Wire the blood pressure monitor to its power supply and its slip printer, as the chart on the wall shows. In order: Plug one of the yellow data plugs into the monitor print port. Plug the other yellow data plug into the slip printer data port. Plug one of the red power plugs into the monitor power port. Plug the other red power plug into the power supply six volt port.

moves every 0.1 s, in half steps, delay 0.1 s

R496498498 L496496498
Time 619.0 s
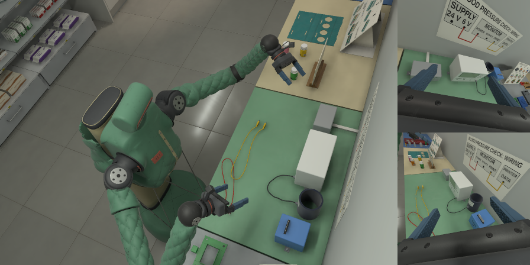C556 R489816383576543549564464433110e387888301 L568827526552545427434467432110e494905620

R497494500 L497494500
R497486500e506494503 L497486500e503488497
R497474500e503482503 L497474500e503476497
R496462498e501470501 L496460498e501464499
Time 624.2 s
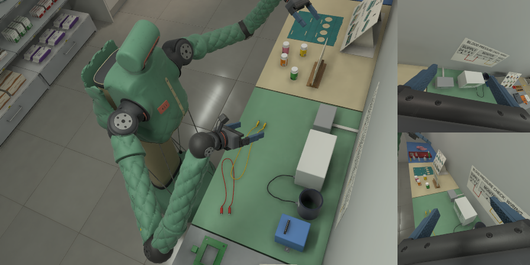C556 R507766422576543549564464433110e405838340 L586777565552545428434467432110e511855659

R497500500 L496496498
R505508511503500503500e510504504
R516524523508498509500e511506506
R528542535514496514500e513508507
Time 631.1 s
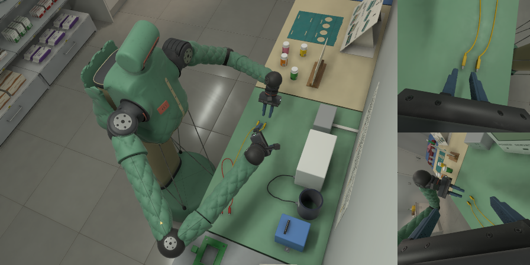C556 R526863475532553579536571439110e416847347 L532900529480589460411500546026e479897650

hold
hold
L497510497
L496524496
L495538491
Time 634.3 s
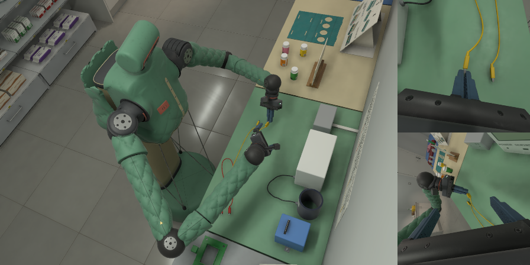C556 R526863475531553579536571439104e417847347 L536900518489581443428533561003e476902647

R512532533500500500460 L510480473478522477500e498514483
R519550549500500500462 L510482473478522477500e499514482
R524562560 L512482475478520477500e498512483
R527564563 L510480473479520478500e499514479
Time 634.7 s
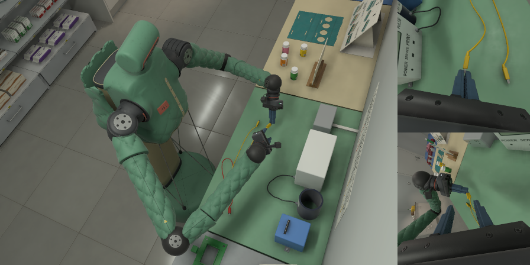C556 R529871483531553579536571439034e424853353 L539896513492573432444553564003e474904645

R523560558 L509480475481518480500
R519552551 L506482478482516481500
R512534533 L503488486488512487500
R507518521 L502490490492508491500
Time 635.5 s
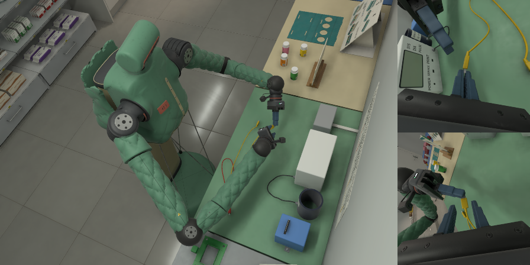C556 R536886497531553579536571439034e432860361 L542893507492563423464571561003e473906642

R500504508
R501512518
R501520530
R501524535500500500500
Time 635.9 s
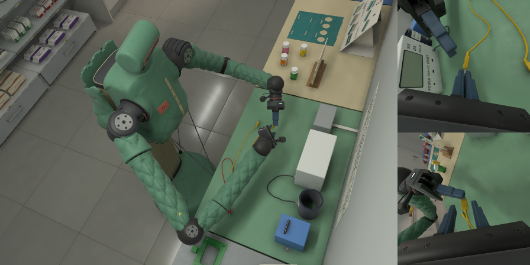C556 R536888499531553579536571439034e433861363 L542893507492563423464571561003e473906642

R498522530
R497514520
R497506511
R496504507
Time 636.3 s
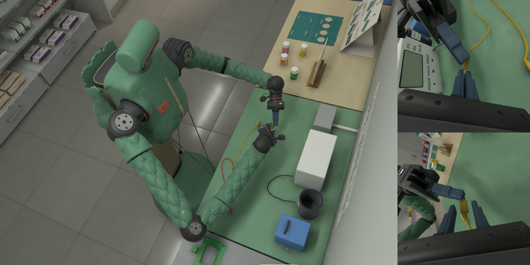C556 R536892505531553579536571439034e436864366 L542893507492563423464571561003e474906642

hold
hold
hold
R497498500500500500466
hold
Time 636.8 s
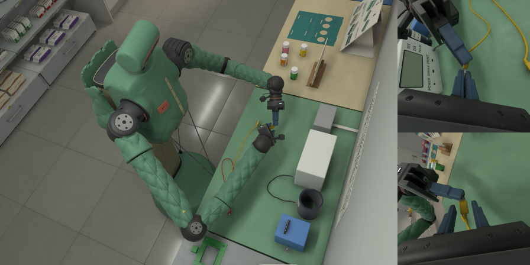C556 R536893505531553579535571439034e436865367 L542893507492563423464571561003e473906642

hold
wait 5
L497496500500500500523
hold
hold
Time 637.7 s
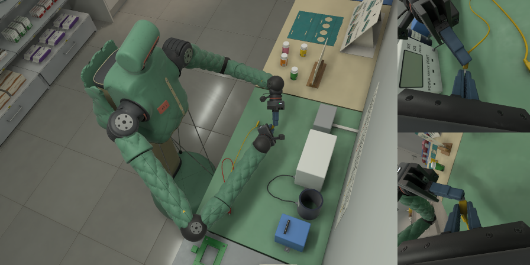C556 R536893505531553579535571439016e436865367 L542893507492563423464571561003e473906642

hold
L498492504
L498484516
L498476530
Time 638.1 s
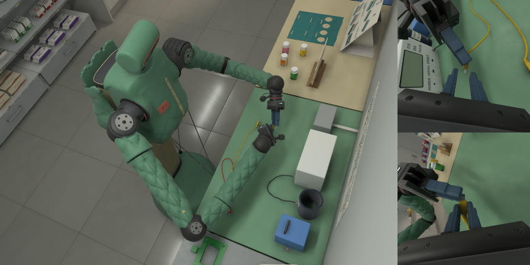C556 R536893505531553579535571439016e436865367 L542892508492563423464571561026e474906642

R497496500 L498470541501498501500
R499496496497502500500 L495472547507494504500e505480526
R502498490494506500500e507488496 L488482542511490512500
R506502478489512500500e506480492 L482498534517486517500
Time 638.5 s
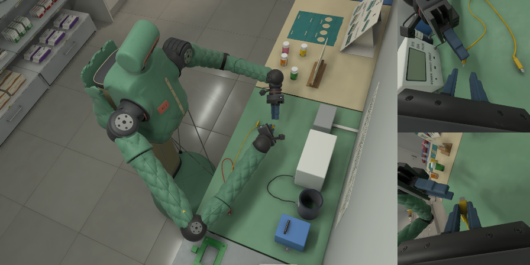C556 R536893505531553579535570438016e436865367 L542888515493564423462569561026e473902648

R511506465483520500500e504478490 L478510526519482520500
R517508454479526498500e502482490 L473518523521478522500
R519508451475528497500 L470520523522478523500
R520506448473528498500 L471520522524480522500
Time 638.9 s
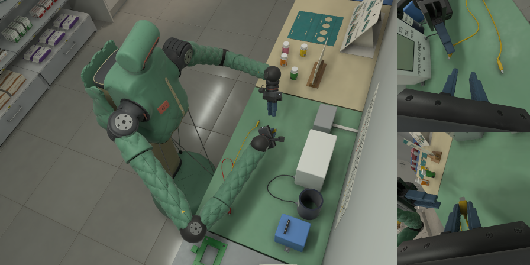C556 R539894499541561568527563427016e436861364 L538890522492572431445555563026e472899653

R518508447473530498500 L473520523525480523500
R518508447473530498500 L471520525522478523500
R518508447473530498500 L470518523522478523500
R518506447473530498500 L470520523522478523500e504494502
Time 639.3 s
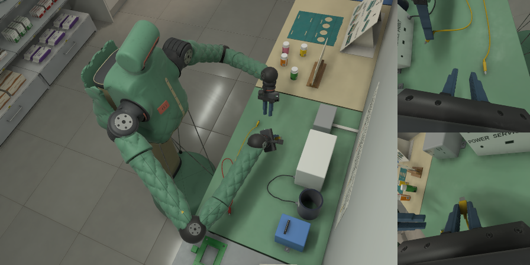C556 R543897488553571546511548413016e436860364 L533894527490581442428534561026e473895656

R517506445473530498500 L471518525522478523500e507496499
R515506447473530498500 L471518522521480522500e507496499
R514506448473530498500 L473516521519482520500e510494499
R515504447473530498500 L477512516515486516500e509496497
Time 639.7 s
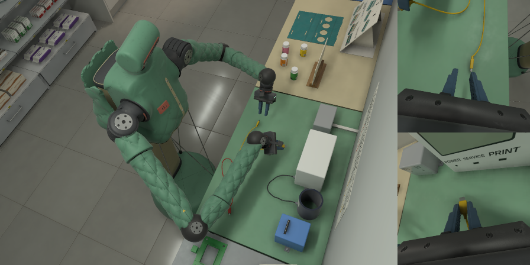C556 R547899477561577520492531405016e438860365 L527899532484587453416512552026e473894658

R515504444472530499500 L484506512511490512500e507498496
R512504447473530498500 L491502505507496504500
R512504449473528498500 L496498501504498502500
R514506454479524498500e528492518 L496498498
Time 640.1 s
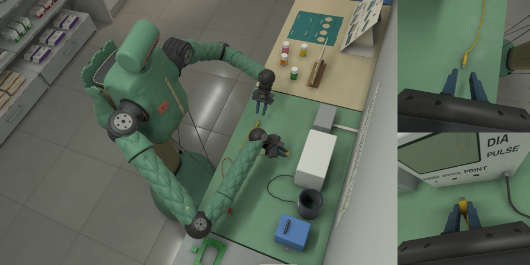C556 R551900466563577492472513405016e442858368 L524901534480589459411501546026e473893659

R516506459483520500500
R518508469489512500500
R519510479494506500500
R517510486
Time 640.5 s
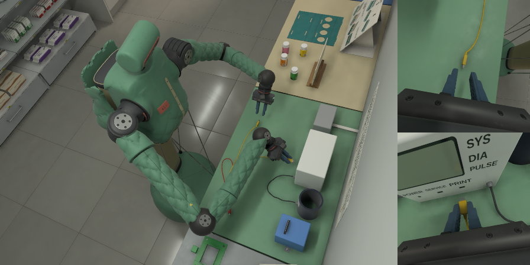C556 R555902457561574473459500409016e447857371 L524901534480589460411500546026e474893658

R511506492
R506502497
R500498500
hold
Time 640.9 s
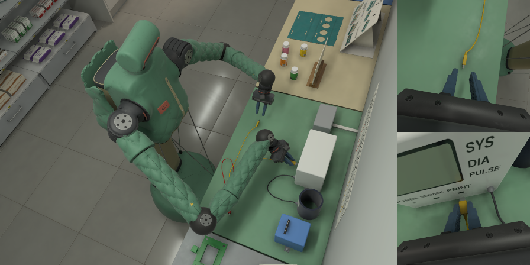C556 R558904456561574472458500409016e447858371 L524901534480589460411500546026e474893658

hold
R500498497
R503498497
R506498494
R509498495499500499500
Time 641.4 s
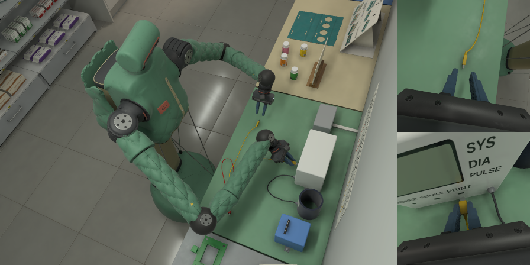C556 R558904455561574472458500409016e447858371 L524901534480589460411500546026e474893658

R510498493
R509496495
R507496496
R506496497
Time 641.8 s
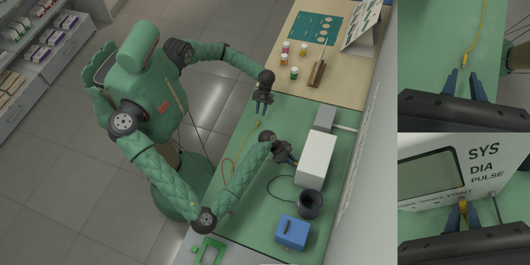C556 R561904454561574472458500409016e448857372 L524901534480589460411500546026e474893658

R503496497
hold
hold
R504496496
R509496495
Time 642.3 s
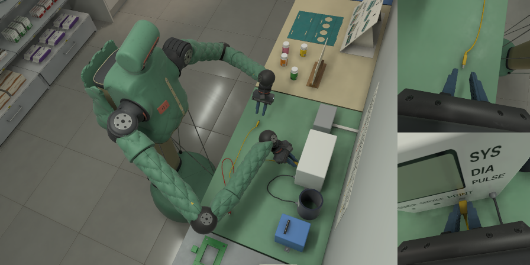C556 R561904454561574472458500409016e448857372 L524901534480589460411500546026e474893658

R511496492
R514496492
R516496490
R513496490
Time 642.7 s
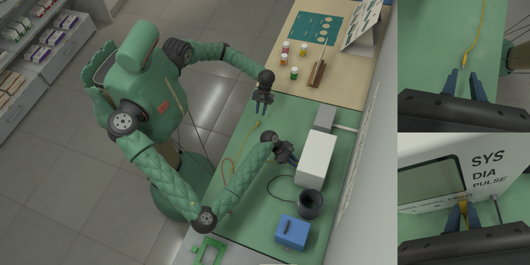C556 R563904454560575472458500409016e448857372 L524901534480589460411500546026e474893658

R511496492
hold
hold
R507496493
R503496494
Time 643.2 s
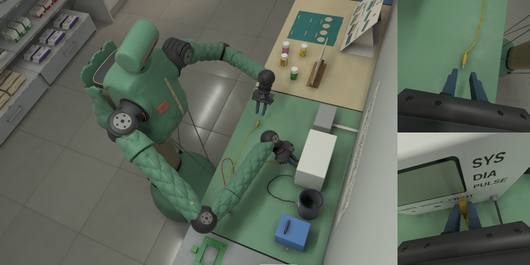C556 R563904454560575472458500409016e449857372 L524901534480589460411500546026e474893658

R499496499
R494496500
hold
hold
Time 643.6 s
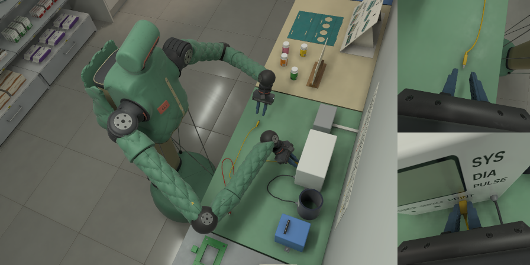C556 R563904454561574472458500409016e448857372 L524901534479589460411500546026e474893658

hold
hold
R494496500500502500518 L494508497
L493522493
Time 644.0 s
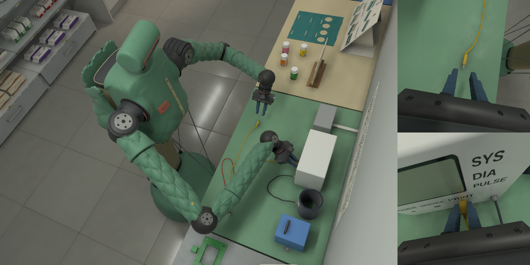C556 R563904454561574472458500409016e448857372 L524901534480589460411500546026e474893658

L492536489499500501500
L493542487
L495538491500498500500
L494526494
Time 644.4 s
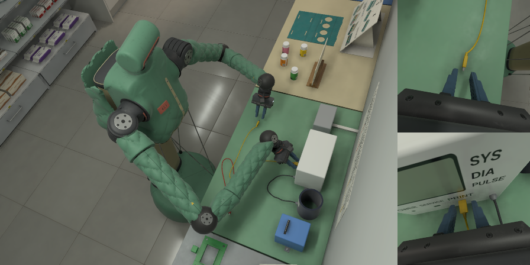C556 R562904454561574471458500409034e448857372 L523908532479589459411500546026e471895658

L497514497e495512489
L497506497
L497502497
hold
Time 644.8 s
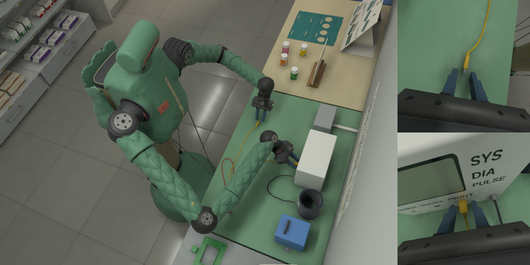C556 R562904454561574471458500409034e448857372 L522912531479589459411500545026e469897657

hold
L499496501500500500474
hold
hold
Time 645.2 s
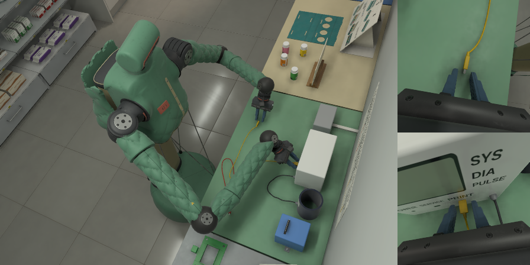C556 R562904454561574471458500409034e448857372 L523912531479589459411500545020e469897657

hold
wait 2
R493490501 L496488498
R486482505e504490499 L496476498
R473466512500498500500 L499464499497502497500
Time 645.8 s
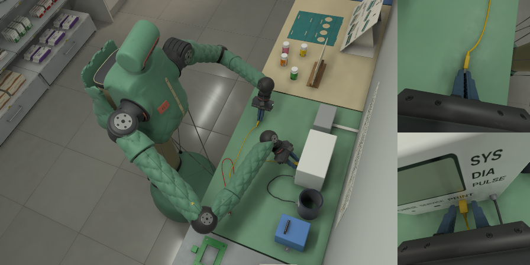C556 R562904454561574471458500409034e448857372 L522912531479589459411500545003e469897657

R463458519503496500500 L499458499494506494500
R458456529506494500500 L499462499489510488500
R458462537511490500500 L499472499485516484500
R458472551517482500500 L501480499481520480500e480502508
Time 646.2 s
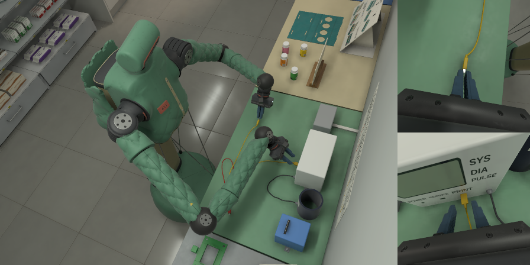C556 R556897458562574474460502408034e447855370 L523905531481588457413505548004e471894658

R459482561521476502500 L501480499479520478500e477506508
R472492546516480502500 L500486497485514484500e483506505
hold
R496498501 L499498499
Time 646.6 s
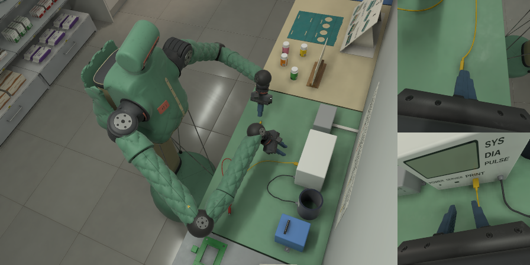C556 R549893468563577492472512405034e444856368 L523901531487584448421523557000e466894661

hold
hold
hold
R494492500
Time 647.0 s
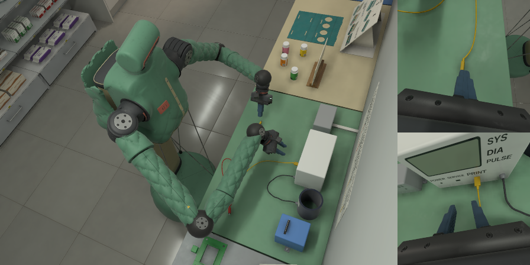C556 R548893469563577493473513405034e444856368 L523902531487584447422524557000e466894661

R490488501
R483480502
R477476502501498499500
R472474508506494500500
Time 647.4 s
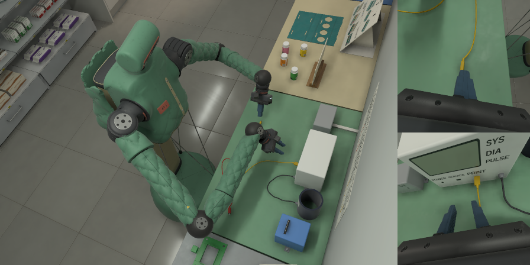C556 R546891469563577493473513404034e444856368 L523901531487584447422524557000e466894661

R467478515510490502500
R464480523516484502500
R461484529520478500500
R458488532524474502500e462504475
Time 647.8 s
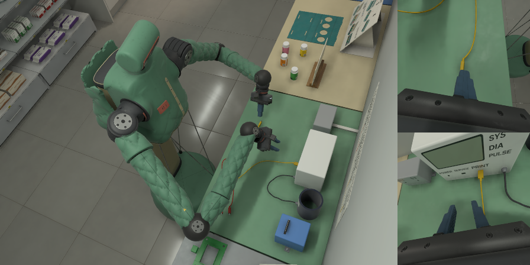C556 R539887474563578507484522404034e438856363 L523901531487584447422524557000e466894661

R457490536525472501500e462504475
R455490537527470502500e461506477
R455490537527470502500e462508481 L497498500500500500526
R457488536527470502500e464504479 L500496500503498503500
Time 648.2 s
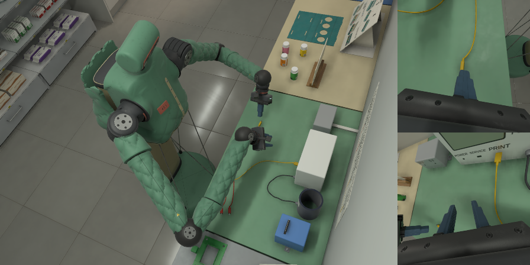C556 R532885480558575530500537407034e432857360 L523901531487584447422524557000e466895661

R455488537528470501500e466502482 L503496503507498504500
R454486536527470499500 L507496504513494510500
R454486536525472501500 L510496504517492515500
R453488534527472502500 L511496506518490516500
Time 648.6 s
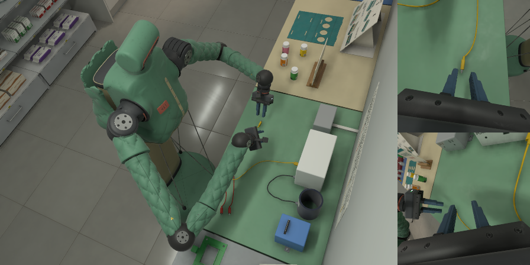C556 R523883488549567555519554418034e424858356 L525901532484586452419516556026e469893660

R454488533527472502500 L511494506518492516500
R458486529523474500500e487494490 L507496504512494513500
R464486523520478500500e493494493 L504494502508496509500
R474490516514484500500
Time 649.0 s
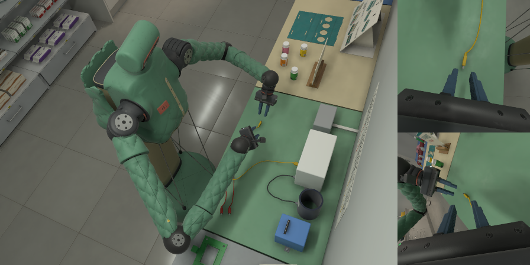C556 R514881494536557574532567433034e420858353 L527901533477589460415502553026e478891657

R481494512510490502500
hold
L497498500
hold
